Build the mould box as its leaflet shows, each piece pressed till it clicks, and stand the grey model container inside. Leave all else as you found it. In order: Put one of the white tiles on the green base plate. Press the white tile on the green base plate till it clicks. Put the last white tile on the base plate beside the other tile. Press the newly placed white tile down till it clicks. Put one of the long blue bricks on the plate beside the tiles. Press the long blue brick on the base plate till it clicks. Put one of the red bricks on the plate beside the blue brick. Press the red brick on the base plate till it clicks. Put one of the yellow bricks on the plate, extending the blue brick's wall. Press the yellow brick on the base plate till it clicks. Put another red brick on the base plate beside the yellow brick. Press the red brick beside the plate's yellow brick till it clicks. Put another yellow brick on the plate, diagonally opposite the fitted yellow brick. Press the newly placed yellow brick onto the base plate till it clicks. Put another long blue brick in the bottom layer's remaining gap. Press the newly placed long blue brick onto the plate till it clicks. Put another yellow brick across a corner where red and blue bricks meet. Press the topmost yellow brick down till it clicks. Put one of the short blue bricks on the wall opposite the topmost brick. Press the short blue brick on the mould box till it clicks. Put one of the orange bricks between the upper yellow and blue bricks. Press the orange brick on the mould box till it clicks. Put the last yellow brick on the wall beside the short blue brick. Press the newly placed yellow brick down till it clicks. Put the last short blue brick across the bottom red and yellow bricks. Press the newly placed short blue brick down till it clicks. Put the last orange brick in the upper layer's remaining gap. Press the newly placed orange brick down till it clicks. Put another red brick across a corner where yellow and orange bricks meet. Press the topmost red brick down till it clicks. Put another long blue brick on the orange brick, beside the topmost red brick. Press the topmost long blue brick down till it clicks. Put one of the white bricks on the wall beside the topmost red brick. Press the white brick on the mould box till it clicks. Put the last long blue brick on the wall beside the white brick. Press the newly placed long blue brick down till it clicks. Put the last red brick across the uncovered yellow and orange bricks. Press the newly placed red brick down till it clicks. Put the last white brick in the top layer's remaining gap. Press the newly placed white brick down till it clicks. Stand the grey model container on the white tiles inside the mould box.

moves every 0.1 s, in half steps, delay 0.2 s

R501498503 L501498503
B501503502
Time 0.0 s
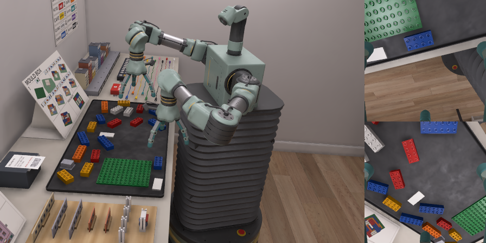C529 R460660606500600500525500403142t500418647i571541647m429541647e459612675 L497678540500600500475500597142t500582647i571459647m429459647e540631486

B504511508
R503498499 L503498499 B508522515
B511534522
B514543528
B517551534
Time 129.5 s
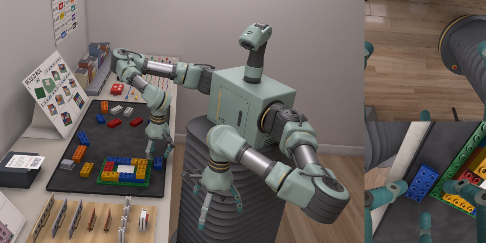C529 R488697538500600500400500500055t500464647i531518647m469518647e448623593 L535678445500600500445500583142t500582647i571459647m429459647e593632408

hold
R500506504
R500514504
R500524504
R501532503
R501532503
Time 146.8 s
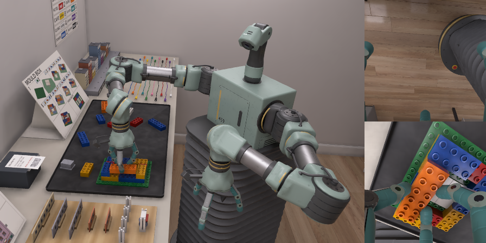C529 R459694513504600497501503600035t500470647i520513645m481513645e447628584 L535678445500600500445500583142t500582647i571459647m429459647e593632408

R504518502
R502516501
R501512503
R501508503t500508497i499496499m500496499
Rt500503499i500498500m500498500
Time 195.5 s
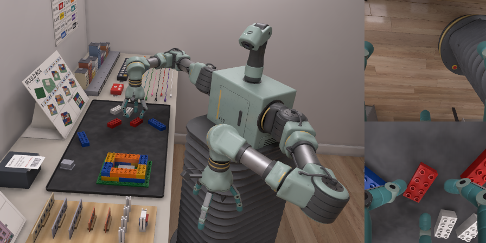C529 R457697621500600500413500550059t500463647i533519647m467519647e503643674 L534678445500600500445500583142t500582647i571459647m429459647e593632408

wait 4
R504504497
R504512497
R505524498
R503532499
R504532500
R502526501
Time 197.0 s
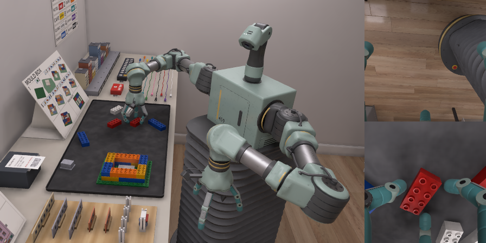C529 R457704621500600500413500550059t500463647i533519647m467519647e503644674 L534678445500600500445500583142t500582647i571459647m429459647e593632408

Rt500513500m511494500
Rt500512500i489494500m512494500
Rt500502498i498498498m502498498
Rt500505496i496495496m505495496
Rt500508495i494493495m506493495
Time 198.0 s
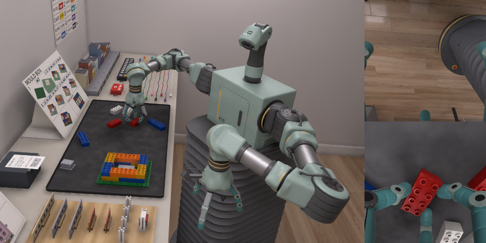C529 R457704621500600500413500550037t500471646i521513645m478514646e503644674 L534678445500600500445500583142t500582647i571459647m429459647e593632408

hold
R503462495
R504426484500504500500
R509404448500512500500t500510497i500495499m503492498e452482479
R515406408500520500500e419474462
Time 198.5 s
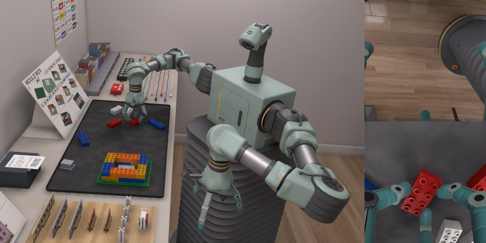C529 R457700620500600500413500550037t500470647i521513645m478514646e502643674 L534678446500600500445500583142t500582647i571459647m429459647e593632408

R519432370501532498500
R522460347499540497500
R524482334499546497500
R526494331498550499500i500494499m502492498
R527498329498554499500e367440357
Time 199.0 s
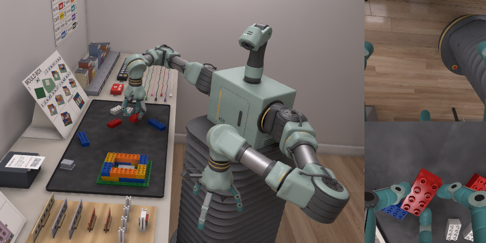C529 R460687595500600500426500567037t500470647i521513645m478513646e481635662 L534678445500600500445500583142t500582647i571459647m429459647e593632408

R530498328496556498500
R528498327496558498500
R528498327496558500500
R527500324496558500500
R527500324496556500500
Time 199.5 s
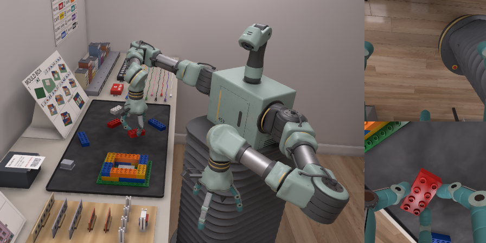C529 R465687560500600500457500590038t500470647i521513645m478513646e457625630 L534678445500600500445500583142t500582647i571459647m429459647e593632408

R526500326496552498500
R526498331496548498500
R525498346497542501500
R522500369497534501500
R516506405497522501500
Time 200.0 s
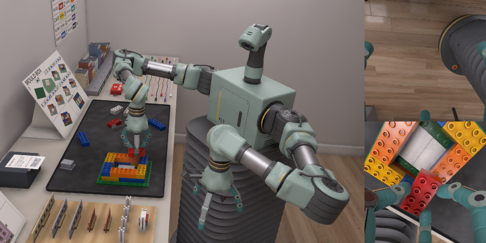C529 R470687525501600498492502600038t500470647i521513645m478513646e447625593 L535678445500600500445500583142t500582647i571459647m429459647e593632408

R509512439497514501500
R505516469
R502514488
R501510498
R501504503
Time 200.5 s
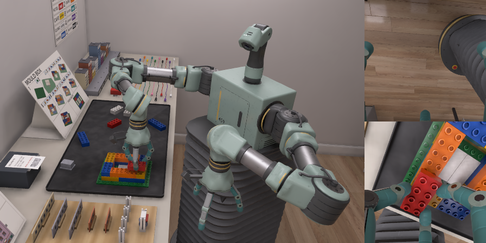C529 R472690512500600498502502600038t500470647i521513645m478513646e448628579 L535678445500600500445500583142t500582647i571459647m429459647e593632408

hold
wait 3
R500498504
hold
hold
hold
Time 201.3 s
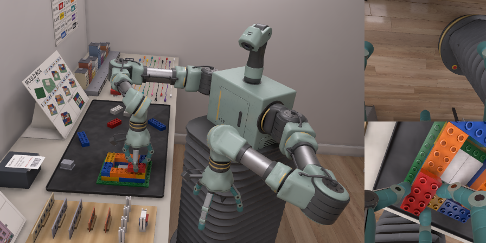C529 R472691512500600497502503600038t500470647i521513645m478513646e448628580 L535678445500600500445500583142t500582647i571459647m429459647e593632408

R500502504
R502506505
R502506505
R500506504
R501504503
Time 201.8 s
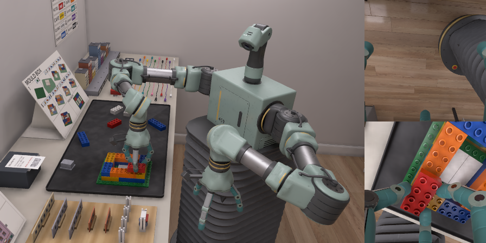C529 R472692512500600497502503600038t500470647i521513645m478513646e447629580 L535678445500600500445500583142t500582647i571459647m429459647e593632408

R501506503
hold
R501504503t500508497i500496500m502495499
Rt500503499i500499500m501498500
Rt500499500i501500500m499500500
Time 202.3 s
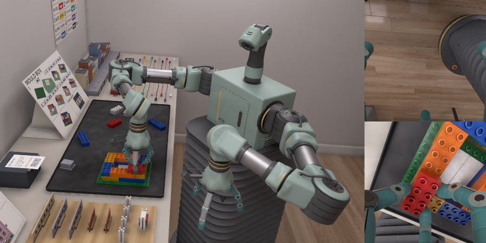C529 R472693513500600497503503600038t500470647i521513645m478513646e447630580 L535678445500600500445500583142t500582647i571459647m429459647e593632408

Rt500497500i502501500m498501500
Rt500497500i504501500m496501500
R502500501t500496500i505502500m495502500
Ri505502501m495502500
Rt500499500i505502501m496502500
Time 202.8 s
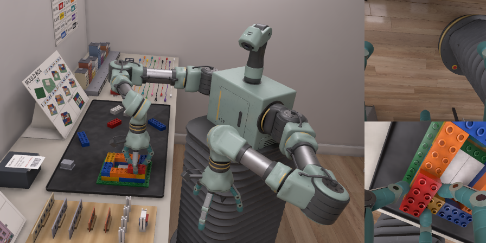C529 R471693513500600497502503600045t500466647i524515645m475515646e447630580 L535678445500600500445500583142t500582647i571459647m429459647e593632408

hold
hold
R501484503
R501470503t500505500i497499501m503498501
R500462500498500499500t500513500i490495501m509495501
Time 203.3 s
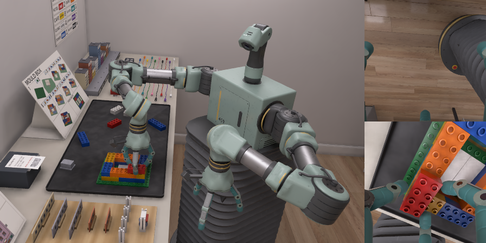C529 R472693513500600497502503600052t500465647i529516646m471517646e447630580 L535678445500600500445500583142t500582647i571459647m429459647e593632408

R502466496497500501500i490495500m510494500
R501476489496500500500t500504499i496497499m504498499
R500486482493498501500t500507497i491494496m509495496
R500496478t500502499i498499499m502499499
R500504479493498501500t500506499i494497499m505497499
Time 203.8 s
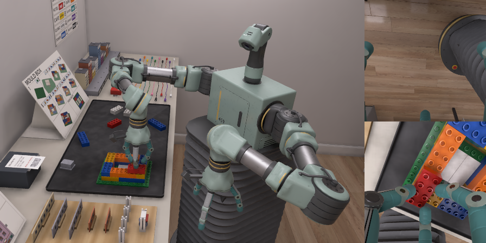C529 R472688511500600495502505600031t500477646i520511646m480512646e448627580 L535678445500600500445500583142t500582647i571459647m429459647e593632408

R500512487t500506499i493496498m507496498
R501518494t500506498i493496497
R502528501t500496502i504502502m497502502
R501534503t500494502
R500540504i509505504m491505504
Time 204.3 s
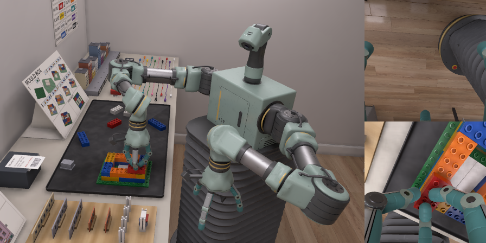C529 R471690508500600492501508600012t500484644i511506643m488507643e448629578 L535678445500600500445500583142t500582647i571459647m429459647e593632408

R499546506501500498500i510507505m490506505
R499546506i511508506m489507506
Ri511509507m488509508
Ri512510507m487511509
Ri513511508m485512510
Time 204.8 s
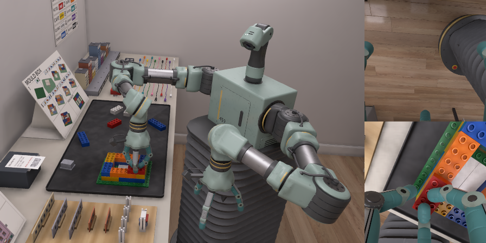C529 R472691508499600491501509600016t500478646i512505640m487505640e448630579 L535678445500600500445500583142t500582647i571459647m429459647e592633408

Ri514512509m484513511
Ri515513510m482513511
R499544506i516514510m481514511
R500546504i518513510m479513511
R499548506i520514510m478513511
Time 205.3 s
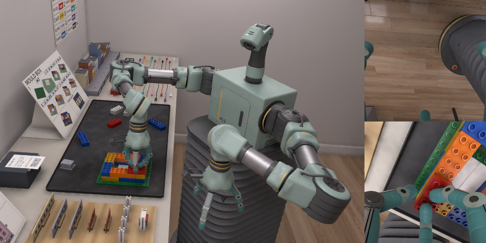C529 R472691507499600491501509600018t500478646i512508642m488509642e448630578 L535678445500600500445500583142t500582647i571459647m429459647e592633408

Ri522514511
Ri523514511m476512511
Ri524514511m475512511
Ri526514510m474512510
Ri527514510m473512510
R501544507i528514510
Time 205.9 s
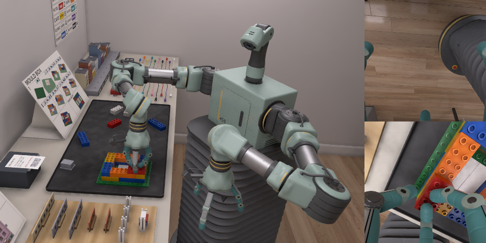C529 R471690507499600491501509600018t500478646i512509643m488509643e448630578 L535678445500600500445500583142t500582647i571459647m429459647e592633408

R500508504i530515510m472513510
R497468505i531515509m471513509
R485434519501506498500i531515508m475510507
R467410541500514500500t500497500i524509503m479508503
R439422576500528500500t500489500i506502497m494503497
R414452604502540501500t500485500i495498495m503500495
R393480622503552499500i492497495m506498495
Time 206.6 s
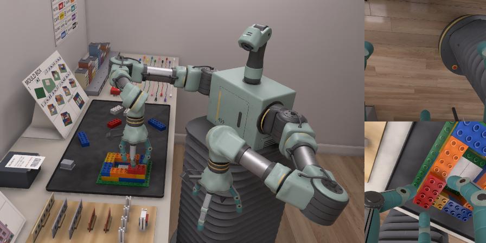C529 R468681510500600493506507600060t500477646i541523652m461520652e448622584 L534678445500600500445500583142t500582647i571459647m429459647e593632408

R384494629505560498500i494498497m505499497
R382498630505566498500
R383498631505568498500t500499500
R383498631505568498500
R383498631505568498500
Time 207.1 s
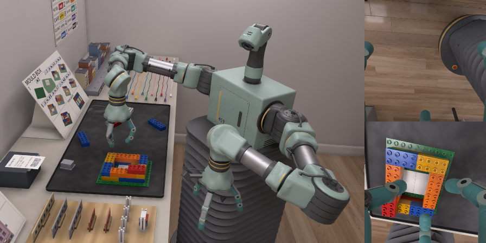C529 R446677535499600495543505590060t500463646i533519647m467519647e450622610 L534678445500600500445500583142t500582647i571459647m429459647e593632408

R383498631504566497500
R383502631504564497500
R389524625504556497500
R399550614503548499500
R426578585503534499500
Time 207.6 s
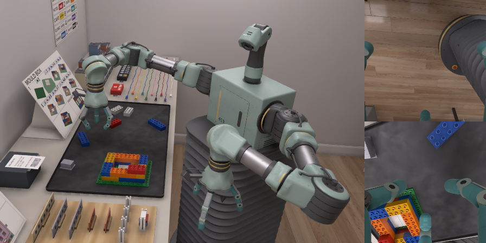C529 R421678561500600498579501561060t500463646i533519647m467519647e455624625 L535678445500600500445500583142t500582647i571459647m429459647e593632408

R452594556502520501500
R478586529
R492566511
R501538503
hold
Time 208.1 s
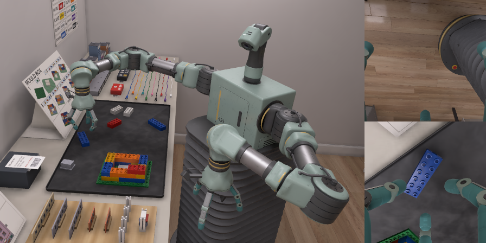C529 R409694575501600500589499545060t500463646i533519647m467519647e455632628 L534678445500600500445500583142t500582647i571459647m429459647e593632408

hold
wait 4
R503496499
R504496497
hold
hold
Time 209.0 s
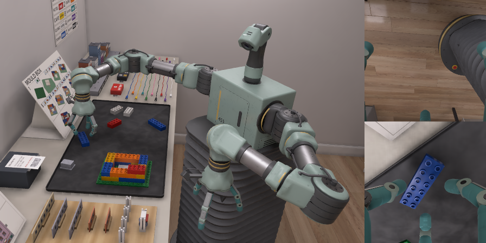C529 R409697575500600500590500545060t500463646i533519647m467519647e455633628 L534678445500600500445500583142t500582647i571459647m429459647e593632408

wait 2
R500504500
R499512502
R499524502
R502532501
R502532501
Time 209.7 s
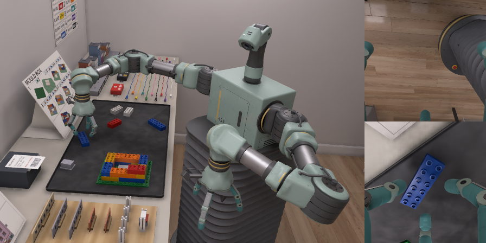C529 R408698575500600500589500545060t500463646i533519647m467519647e455634628 L534678445500600500445500583142t500582647i571459647m429459647e593632408

R502526501
R502516501
hold
hold
Rt500504500i496498500m503498500
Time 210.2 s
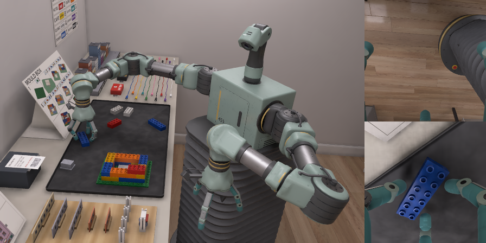C529 R408704575500600500589500545060t500463646i533519647m467519647e455636628 L534678445500600500445500583142t500582647i571459647m429459647e593632408

Rt500512500i490494500m510494500
Ri490494500m510494500
Rt500512500i489494500m510494500
Rt500501499i498499499m501499499
Rt500504497i496496497m504496497
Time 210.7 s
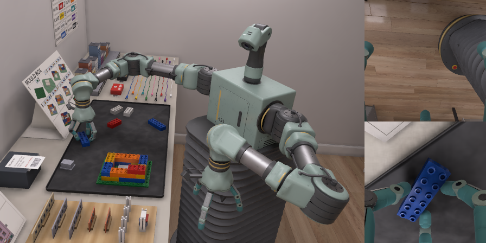C529 R408704575500600500589500545043t500471647i526515647m475516647e455636628 L534678445500600500445500583142t500582647i571459647m429459647e593632408

Rt500508496i493493495m507494495
Rt500508497i493494496m508494496
Rt500509498i493494497m506495498
Rm503496500
Ri495493498m501496500
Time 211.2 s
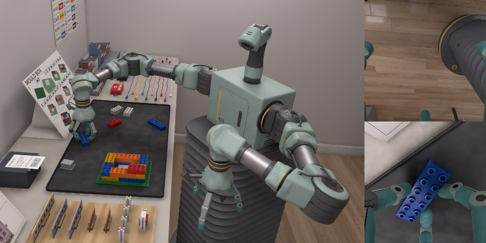C529 R408705575500600500589500545037t500471646i522515645m480514644e455637628 L534678445500600500445500583142t500582647i571459647m429459647e593632408

Ri498494499
hold
hold
R504462497i499493499m500494499
R508424493500498500500
R521386473500490500500
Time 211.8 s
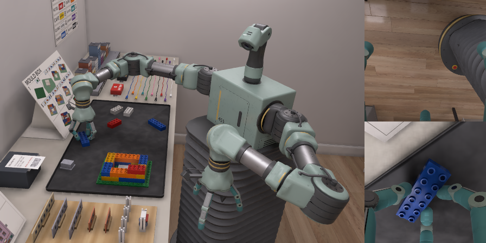C529 R408704575500600500589500545035t500471647i520514645m481514645e455636628 L534678445500600500445500583142t500582647i571459647m429459647e593632408

R540376446500478500500
R563400411499460502500
R581436385499444502500i500492498m499495499
R594470369499430502500
R598488362499424502500
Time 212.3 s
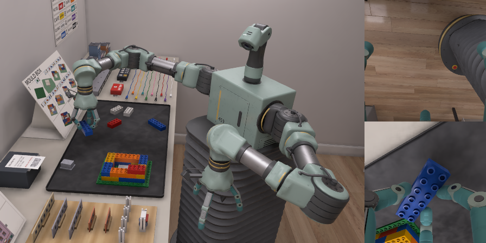C529 R416684563499600499580501560036t500471647i520514645m480513645e454627624 L535678445500600500445500583142t500582647i571459647m429459647e593632408

R602494359497418501500
R602496359497416501500t500510496i500493499m498495500e476484395
R602498359497418501500
R600498363497424501500
R591498374498436499500
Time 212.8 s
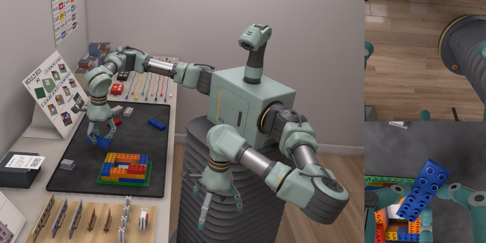C529 R436682534499600498535502594036t500470647i521513645m480513645e449624605 L534678445500600500445500583142t500582647i571459647m429459647e593632408

R578500392498450499500
R556508423498466499500
R536516453498480499500
R517520480498490499500
R508516493
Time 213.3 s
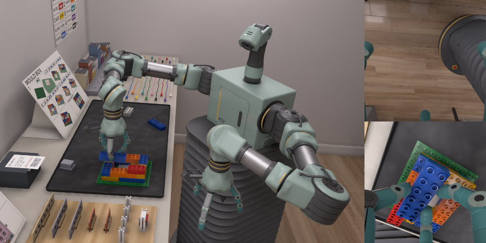C529 R451684513500600497501503600036t500470647i521513645m480513645e448623586 L535678445500600500445500583142t500582647i571459647m429459647e593632408

R502510501
hold
hold
hold
hold
